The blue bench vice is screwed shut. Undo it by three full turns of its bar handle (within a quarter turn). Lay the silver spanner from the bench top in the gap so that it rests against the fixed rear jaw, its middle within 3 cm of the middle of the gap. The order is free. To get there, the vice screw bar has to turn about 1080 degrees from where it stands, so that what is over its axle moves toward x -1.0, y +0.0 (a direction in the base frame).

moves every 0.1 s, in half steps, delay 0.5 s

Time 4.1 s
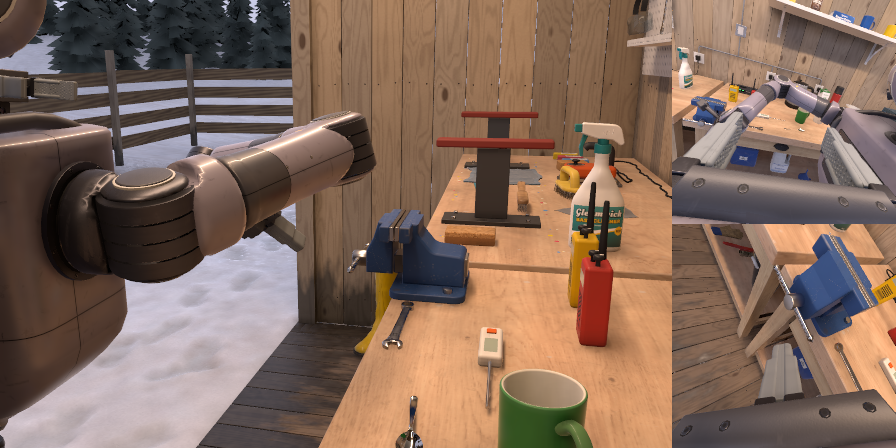C514 R487573523572562531568445452000e501525461 L396506495595506468469491405094e311566498

hold
R510508500
R521514498
R527518497
R527518497
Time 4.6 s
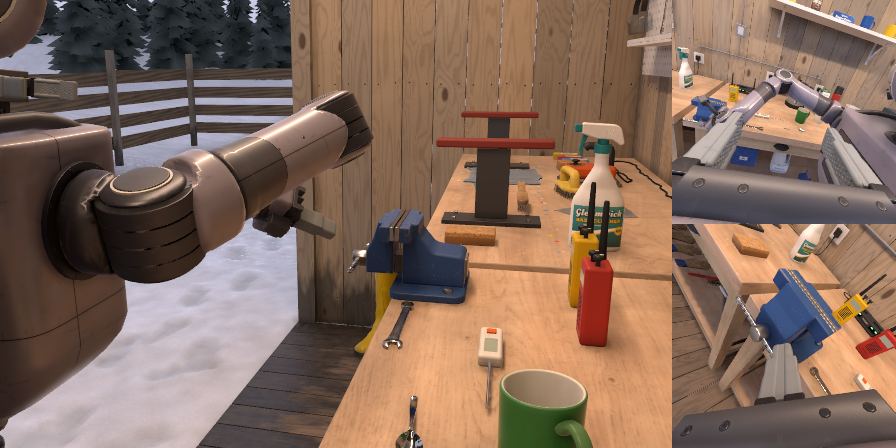C514 R498569525584546529554437444000e499519461 L396506495595506468469491405094e311566498

R532522500
R532528503
R526532498
R513534492
R502540487
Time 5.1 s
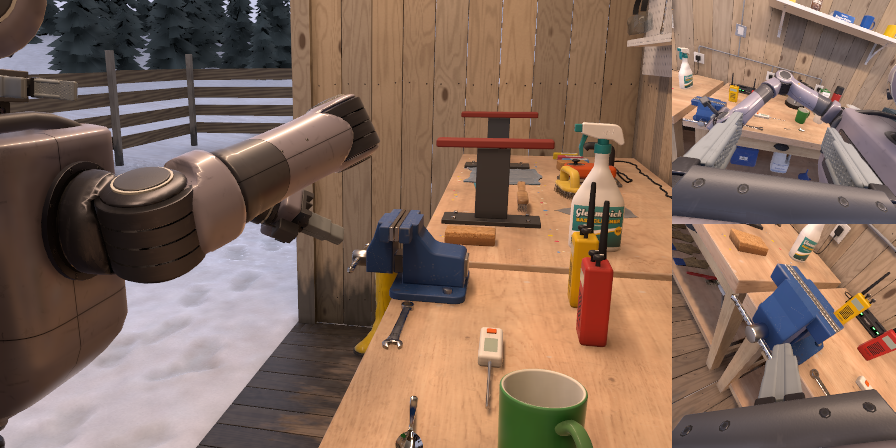C514 R502572524584546529554437444000e501520459 L396506495595506468469491405094e311566498

R496550488
R497566493
R498578506
R504580532
R510580556
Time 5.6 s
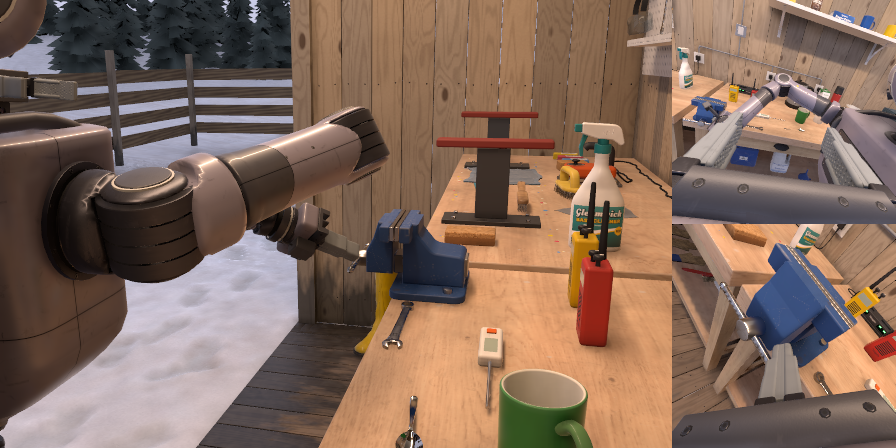C514 R508580524584546529554437444000e504524458 L396506495595506468469491405094e311566498

R515564579
R521536595
R523490599
R520456590500498500500
R516430572
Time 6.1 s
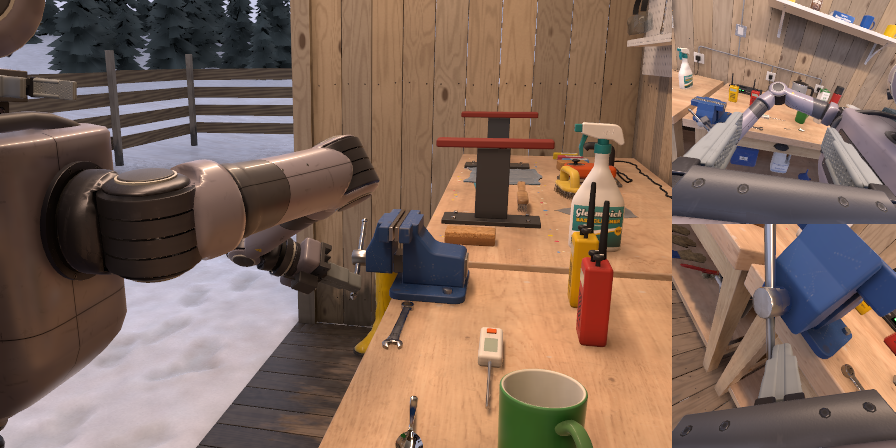C514 R509596527585544529552437442000e501533461 L396505494595506468469491405094e311566498

R510406551
R504392515
R497392483
R491408450
R485424424e561426458
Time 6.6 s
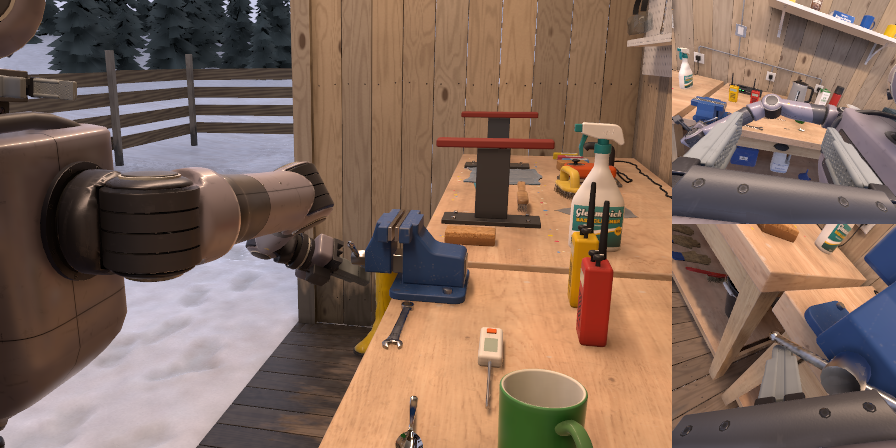C514 R514597549584546528554437444000e486543470 L396506494595507468469491405094e311566498

R480454403
R477490396
R478534406
R483558420
R484590442
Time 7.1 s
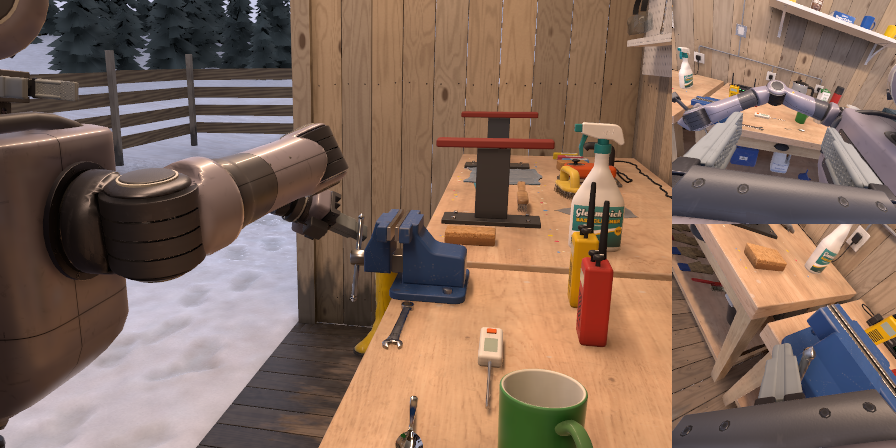C514 R513577549583547530555438445000e491530468 L396506495595506468469491405094e311566498

R491604474
R498604513
R506594543
R514574571
R520550590
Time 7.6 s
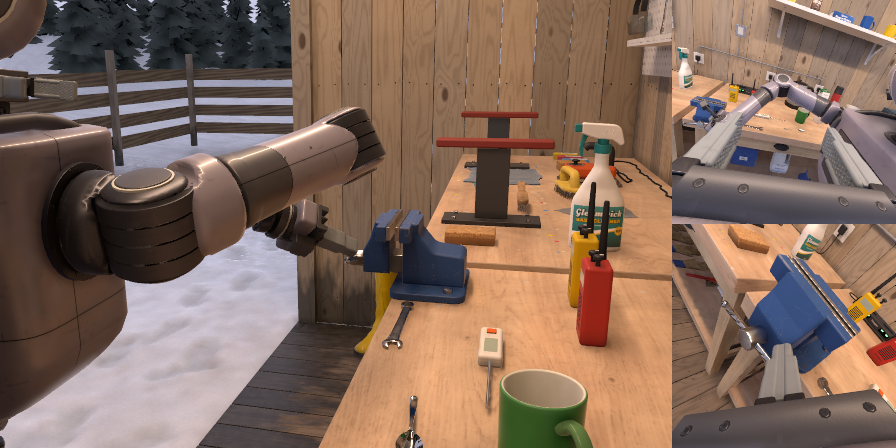C514 R507580525584545530554438443000e503524459 L396506494595506468469491405094e311566498

R522504598
R521468593
R517438578
R514412561
R507394529
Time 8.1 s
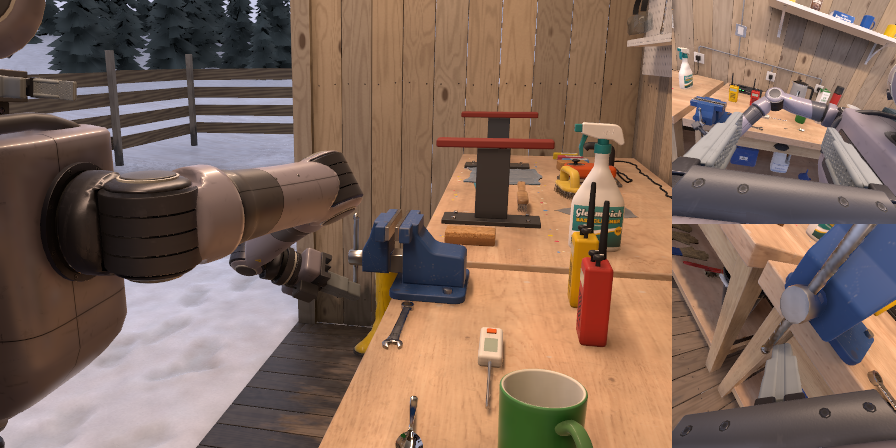C514 R510602535584545529553437443000e496539465 L396506494595507468469491405094e311566498

R500390493
R493404458e554416472
R487418432
R481442409
R480476396
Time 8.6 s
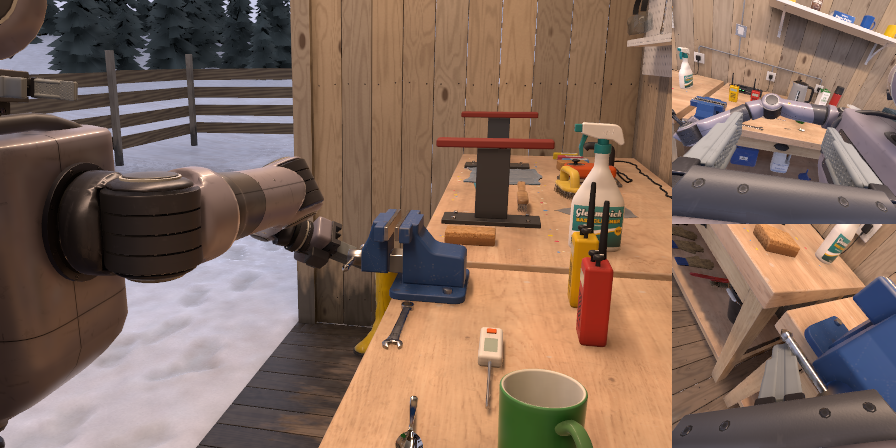C514 R513590554584547529554437444000e483541471 L396506495595506468469491405094e311566498

R478522402
R482550411498504499500
R484582432
R489602460
R497606500
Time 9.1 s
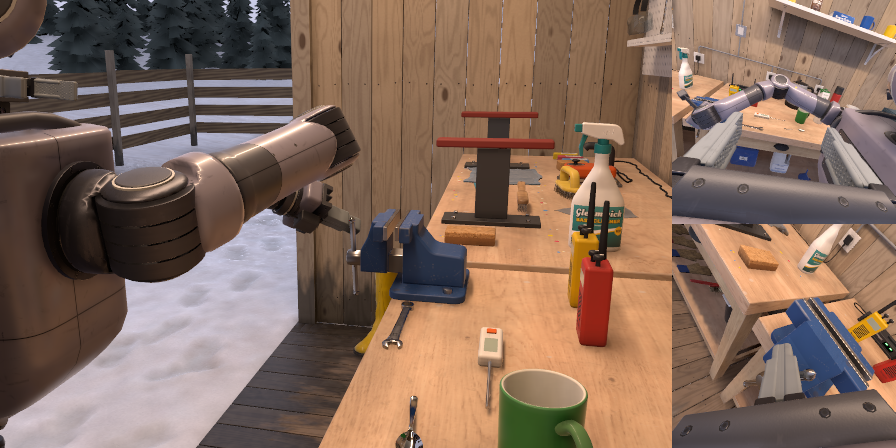C514 R509571539583546530555438444000e495524464 L396506495595506468469491405094e311566498

R503600534
R510578563
R516562582
R523518597499498502500
R523480597
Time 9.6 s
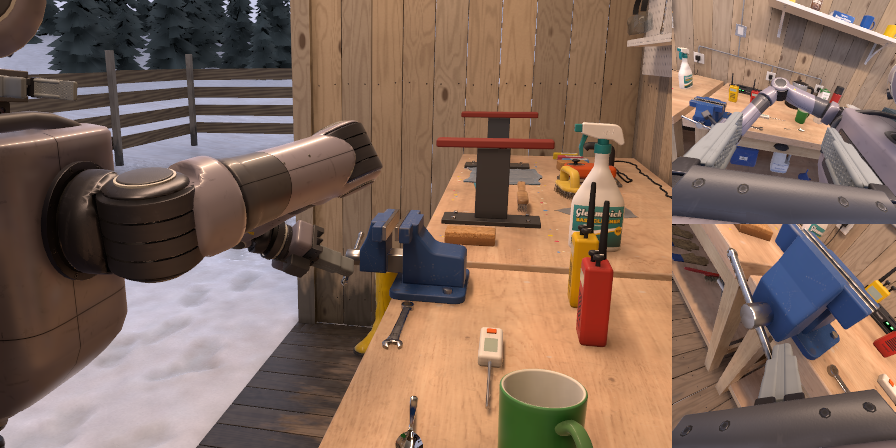C514 R506586524584545530553437443000e502528460 L396506494595506468469491405094e311566498

R519444584
R515424566
R508400537
R502390504
R496398468
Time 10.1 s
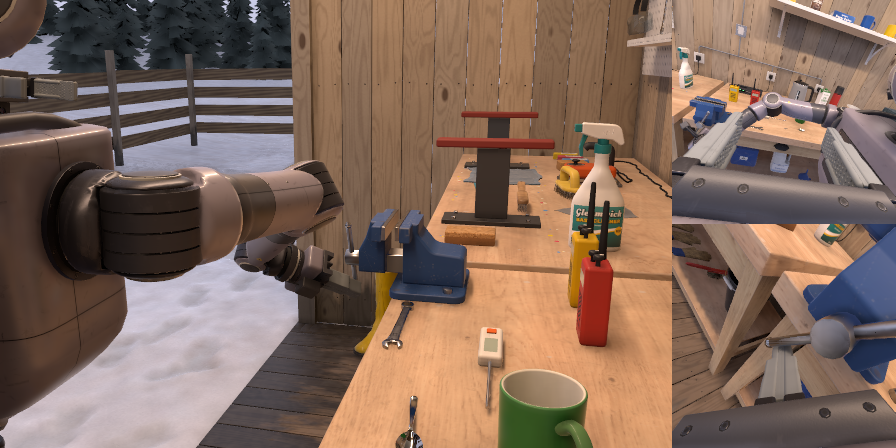C514 R510601544584546528553437443000e490542468 L396506494595507468469491405094e311566498

R489414439e560418466
R482436414
R480466400
R478510399
R479540407
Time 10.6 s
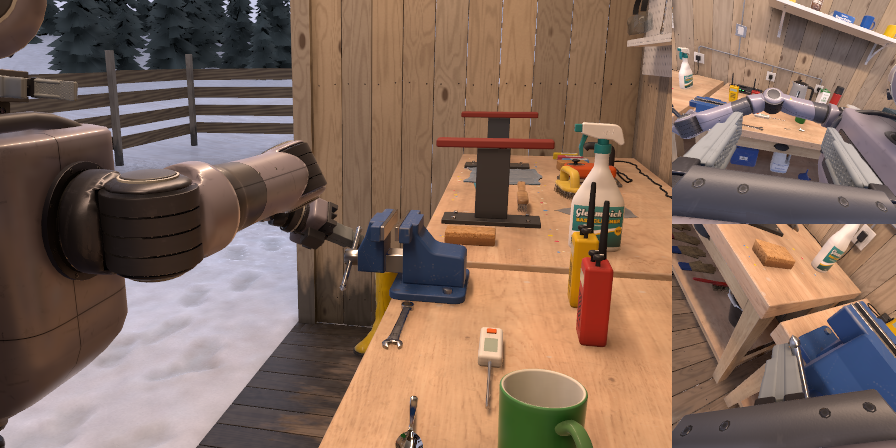C514 R511581553583547530555438445000e484536471 L396506495595506468469491405094e311566498

R486552426
R488556450
R493542475
R494530488
hold
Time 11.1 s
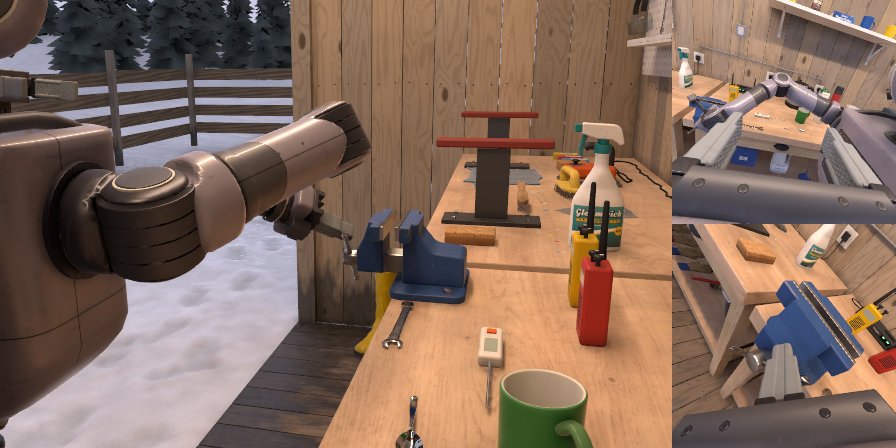C514 R505574533583545531555438444000e499522462 L396506495595506468469491405094e311566498

R497504498
hold
hold
R485488487493498503500
R472472478484492501500
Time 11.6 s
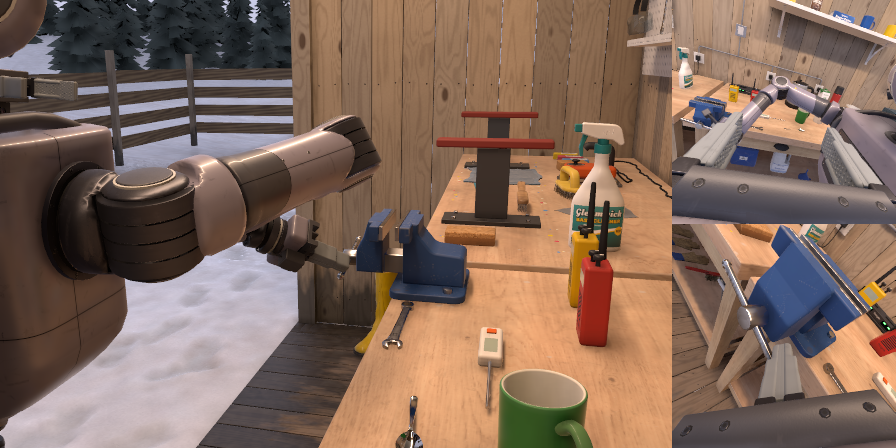C514 R504584524584545530554437444000e502527460 L396506495595506468469491405094e311566498

R471460472476484500500
R476462468466476500500
R486468471457472502500
R496474475453468501500
R502480480451466500500
R505484479453464501500
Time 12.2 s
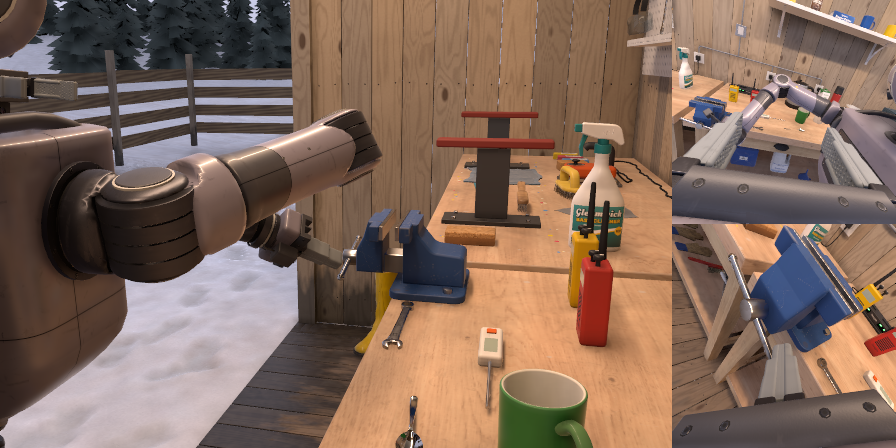C514 R500580520583548530556433451000e502525460 L396506495595506468469491405094e311566498

R508486479454462499500
R511488481456462501540
R514492480456460501540
R514494480457458502540e520482461
R515496479458458500538
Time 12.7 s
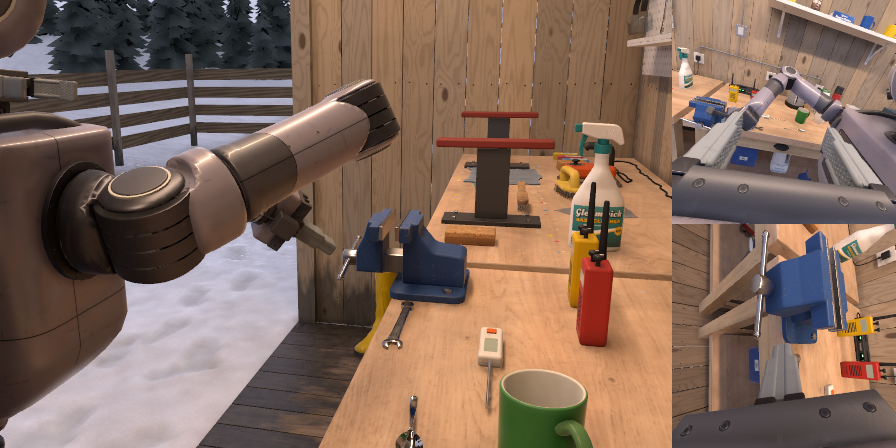C514 R497573514575559530564423493000e507515453 L396506495595506468469491405094e311566498

R517496480461456500500
R518500478462454502500
R519502479462454502500
R521504481464452502500
R523506482466452503500
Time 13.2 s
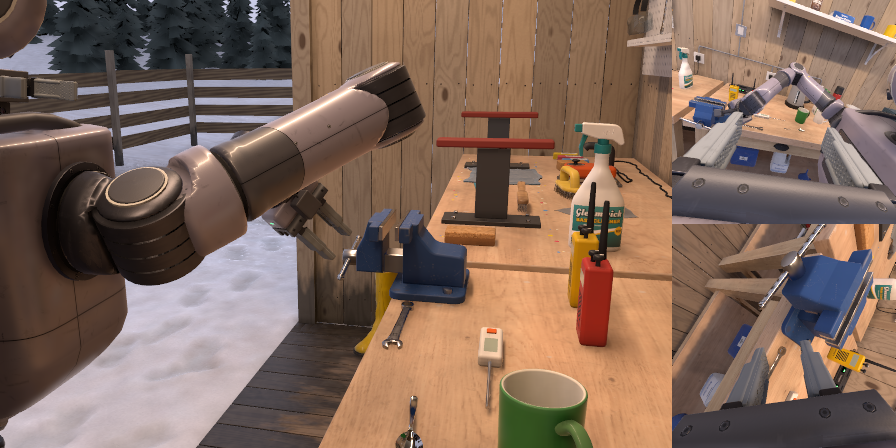C514 R500570508563572529556432547039e513510443 L396506495595506468469491405094e311566498

R523510482467452501500
R525512486469450503500
R526516487471448504500
R526518487473446503500
R527522490473446503500
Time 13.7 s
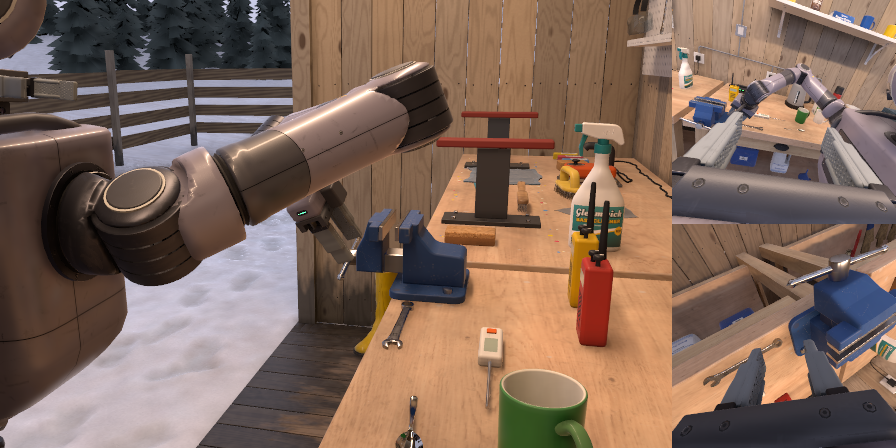C514 R505570503549583527524458588047e519510432 L396506495595506468469491405094e311566498

R527526492475446504500
R528530495477446506500
R531532495479444505500
R531530495479444505500
R531530495479444505500
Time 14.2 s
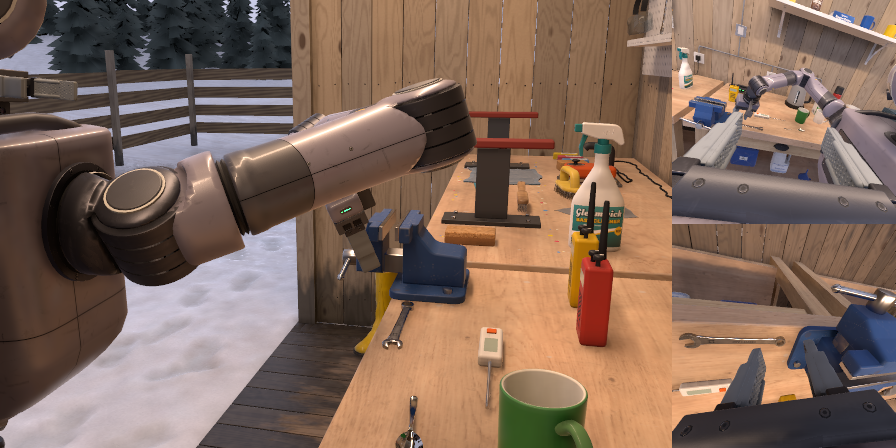C514 R512574499535591523479483596047e524514423 L396506495595506468469491405094e311566498

R530530499481444506500
R529532501483444507500
R525530506487444508500
R520526509490448508500
R515520510491458506500
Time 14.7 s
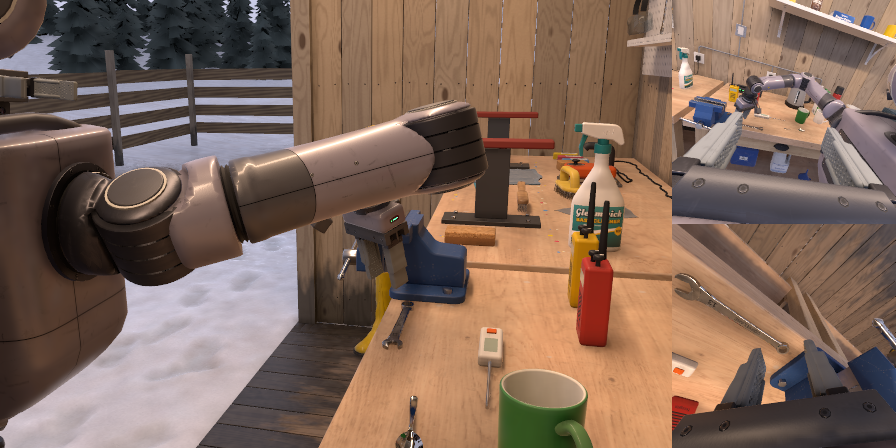C514 R520582497520596518435499576047e527519418 L396506495595506468469491405094e311566498

R509514509494472505500
R505508503498486503500
R503502500500494500500
R500500500
hold
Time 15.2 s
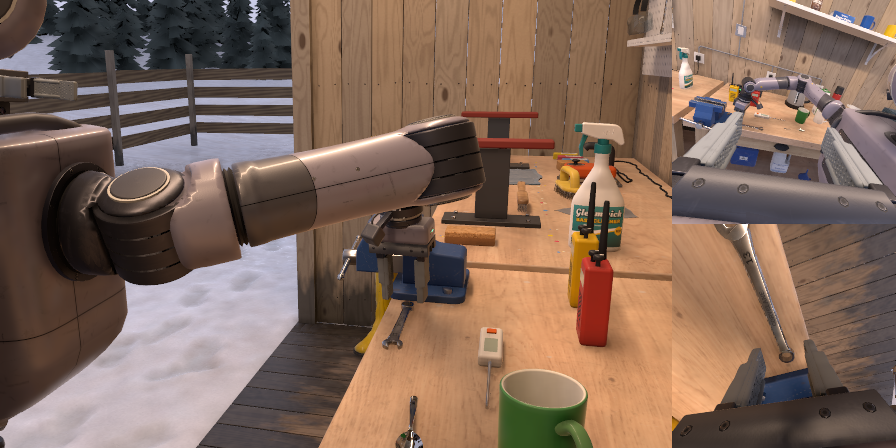C514 R526589498506599512408501540047e527523421 L396506495595506468469491405094e311566498

hold
R500504503
R503506507500502500500
R503506510
R500506510
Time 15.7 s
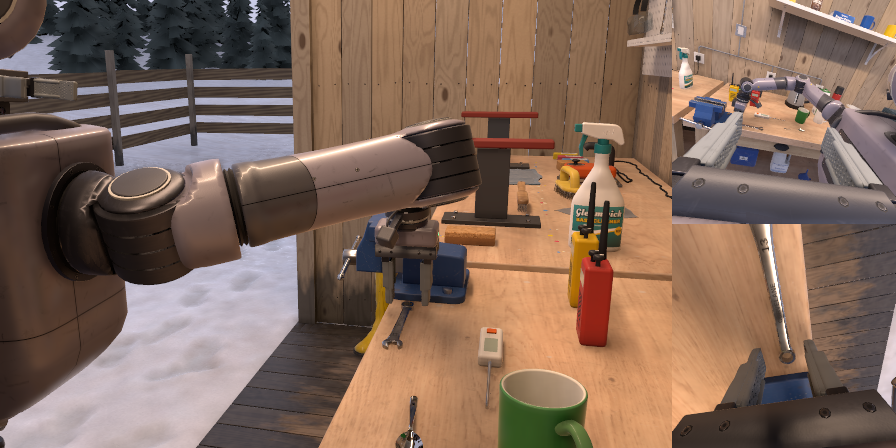C514 R528591500503599510403500526047e526524423 L396506495595506468469491405094e311566498

R500506510
R501508508
R503508510500502500500
R503506510
R500506510
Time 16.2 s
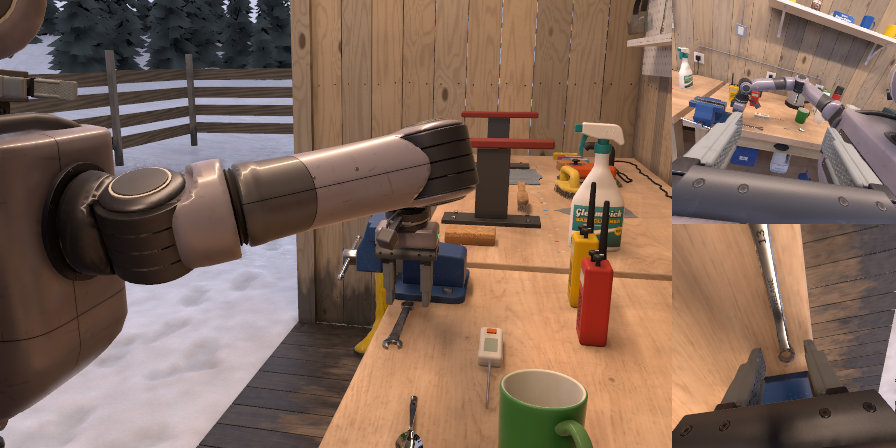C514 R528593501503599510404500527047e526524424 L396506495595506468469491405094e311566498

R500508507
R500510503
R500510500
R500500500
hold
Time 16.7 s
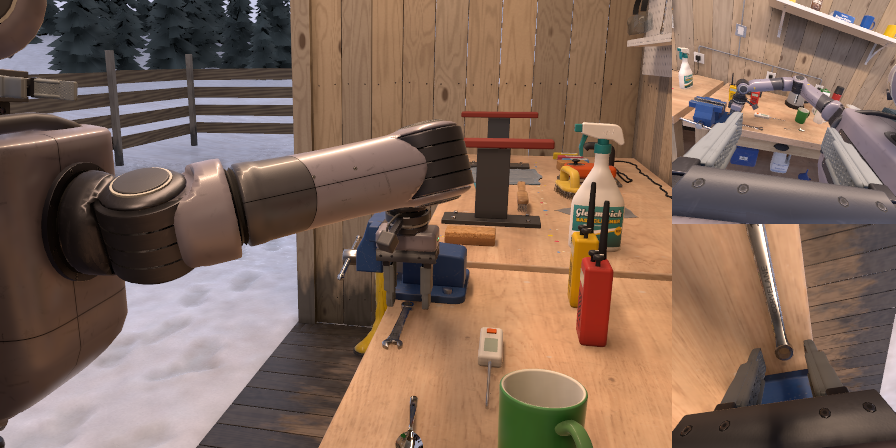C514 R528594504503599510404500528047e525525427 L396506495595506468469491405094e311566498

hold
hold
hold
hold
R500500500500500500460
